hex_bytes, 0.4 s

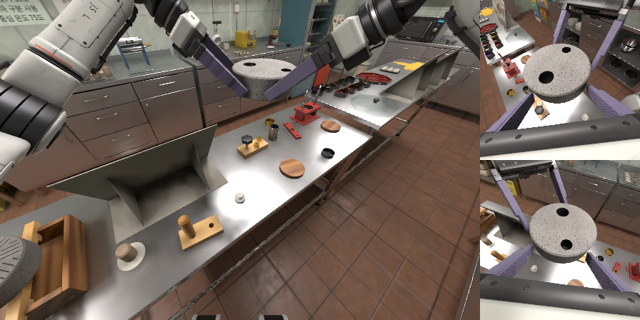R 114 149 408, -55 71 44, 63 1 78, 128. L -5 148 444, 71 70 7, 10 0 -99, 128. Base. Head 0 45. Camera 547, 0 71 71, 100 0 0

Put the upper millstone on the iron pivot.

8008008008008008000608088018008008008000608027FE824800800
